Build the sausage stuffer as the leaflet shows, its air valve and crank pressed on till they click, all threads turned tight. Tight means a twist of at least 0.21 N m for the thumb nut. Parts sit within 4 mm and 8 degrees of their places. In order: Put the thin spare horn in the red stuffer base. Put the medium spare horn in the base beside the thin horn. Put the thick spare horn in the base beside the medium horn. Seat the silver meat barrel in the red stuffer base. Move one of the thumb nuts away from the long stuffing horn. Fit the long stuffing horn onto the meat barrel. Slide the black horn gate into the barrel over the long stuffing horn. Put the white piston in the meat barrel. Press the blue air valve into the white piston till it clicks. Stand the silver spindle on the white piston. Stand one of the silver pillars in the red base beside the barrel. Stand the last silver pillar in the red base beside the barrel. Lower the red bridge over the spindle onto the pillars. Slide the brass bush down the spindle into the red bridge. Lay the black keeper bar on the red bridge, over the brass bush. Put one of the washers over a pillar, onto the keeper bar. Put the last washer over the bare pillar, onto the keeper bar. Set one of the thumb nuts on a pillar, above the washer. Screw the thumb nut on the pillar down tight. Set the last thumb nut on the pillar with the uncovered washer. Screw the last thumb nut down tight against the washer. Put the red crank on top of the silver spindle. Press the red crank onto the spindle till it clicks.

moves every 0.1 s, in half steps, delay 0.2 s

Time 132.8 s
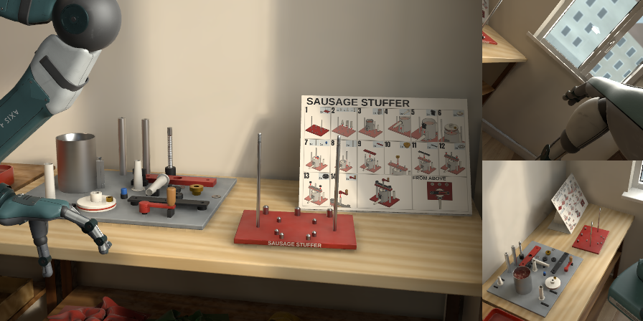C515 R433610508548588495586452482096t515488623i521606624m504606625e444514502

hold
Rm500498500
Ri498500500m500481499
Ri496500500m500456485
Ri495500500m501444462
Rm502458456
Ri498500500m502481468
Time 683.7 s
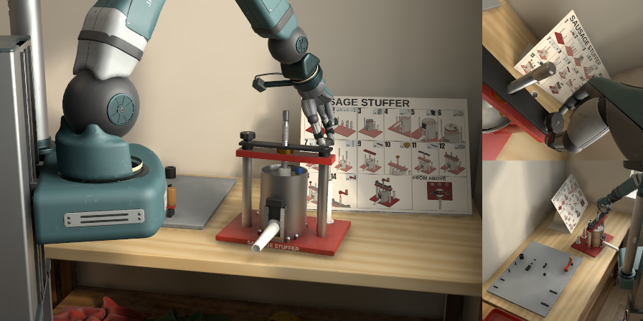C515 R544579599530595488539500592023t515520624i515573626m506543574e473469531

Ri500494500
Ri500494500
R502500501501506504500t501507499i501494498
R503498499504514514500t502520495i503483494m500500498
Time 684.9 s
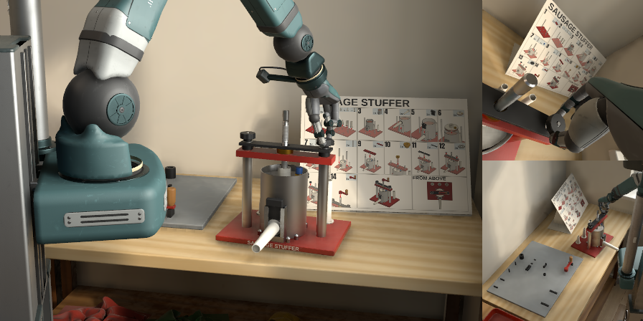C515 R544579599508599494564500577013t508525624i518563625m507543569e475470531

R505502485527550521500t518532489m500500497
R502502488530548518500
R499504489529542513500t518529489m500501498
R499504489526534510500
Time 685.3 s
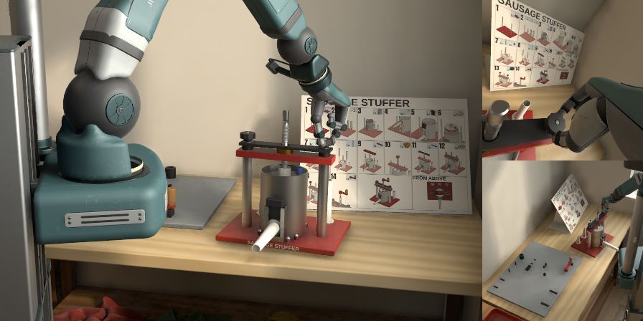C515 R545579598493599513586500550010t506527623i517563625m507544566e475470530

R497504497519522506500t519527490m500501498
R496502505510510503500
R496502505t510525491
R496502505500500500500
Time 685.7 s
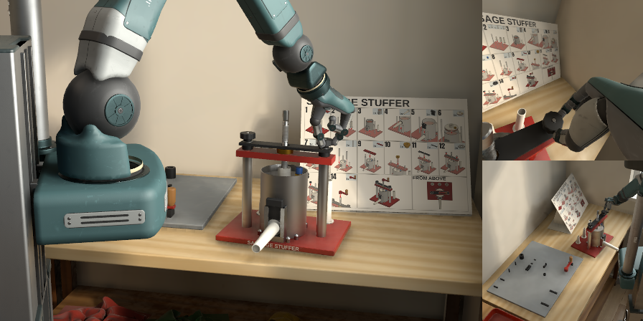C515 R545580596491594532596500528007t507531622i516562625m507545563e475469529

hold
Rt507512497i503484495
R497502503t501499500i501500500
Rt501497500i500502500
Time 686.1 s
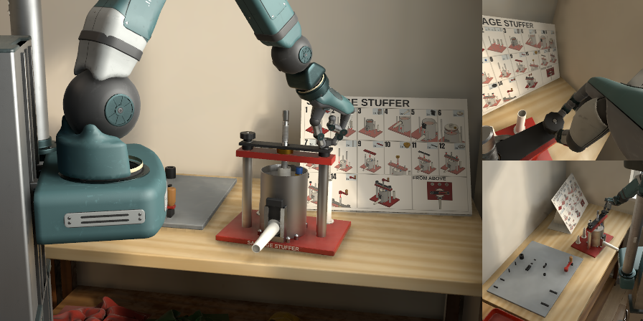C515 R545580596491594533596500526007t505532621i515562625m507545562e475469529

Rt502495501i500503500
Rt505489502i500509500m500499503
Rt510486503i500512500m500499507
R500500500t511488502m500499509
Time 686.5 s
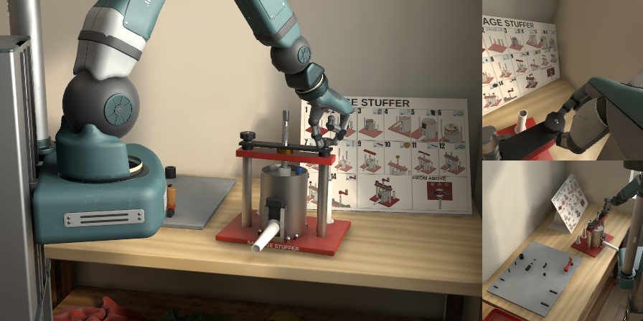C515 R544580597491594533596500526013t504528622i516567625m507545562e475469529

Rt506495501i499504500
Rt502500500m500500505
Rt500502500i500499500
hold
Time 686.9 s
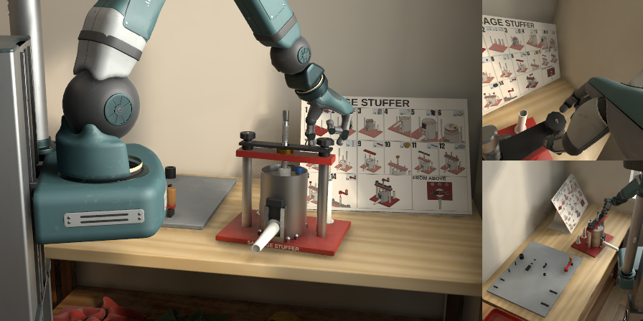C515 R544580597491594533596500527030t515515624i515577625m507543571e475469529

R500500500m500500501
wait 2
R500484500
R500470500
R500462500
R500466500
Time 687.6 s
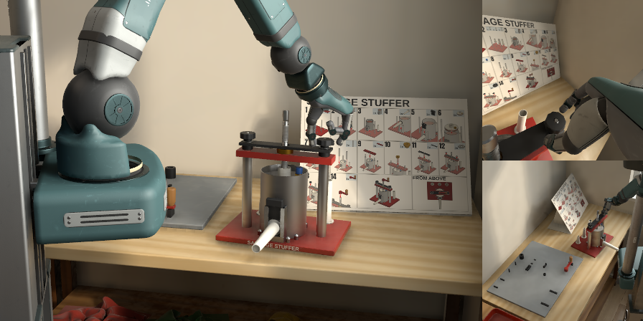C515 R545580597491594533596500527027t515517624i515576625m507543574e474469528

R500478500
hold
hold
hold
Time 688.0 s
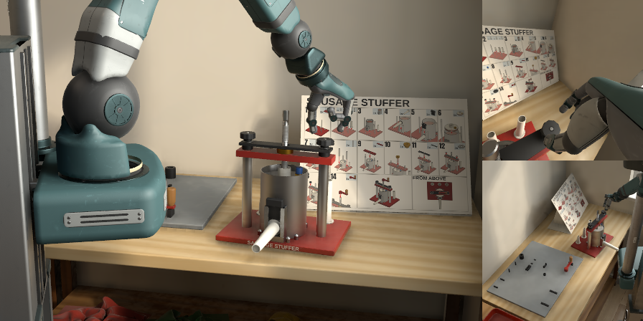C515 R545573597491594533596500527027t515517624i515576625m507543574e471467526

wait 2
Rt500497501i500504501m499500505
Rt500488502i502514502m499502521
Rt500478500i504523500m498522542
Rt500475498i505523498m498555545
Rt500481497i504516497m499554529
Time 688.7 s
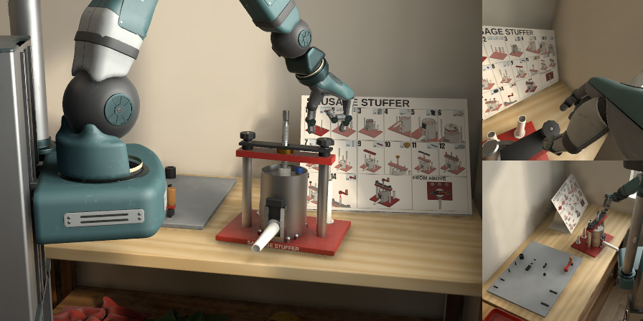C515 R545572597491594533596500527039t515510626i516586627m506543587e471467526

Rm500542509
Rm500519500
hold
R500496500t500505501i500495501m500493500
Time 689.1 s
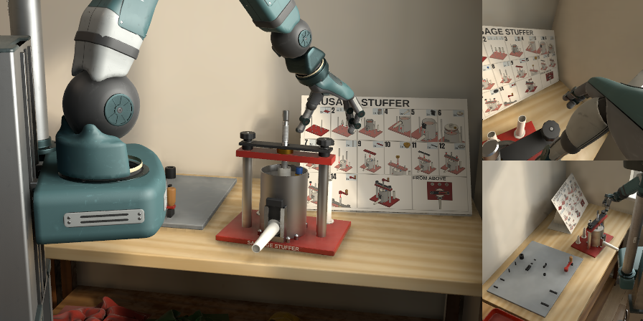C515 R545572597491594533596500527096t515488623i521605624m504601626e471467526

R497474501498498499500t500512501i500488501m500488500
R491448508498494499500t500515501i500488501m500488500
R471432525496486499500t500513500m500488500
R449434543494480498500t500512500i500492499m500488500
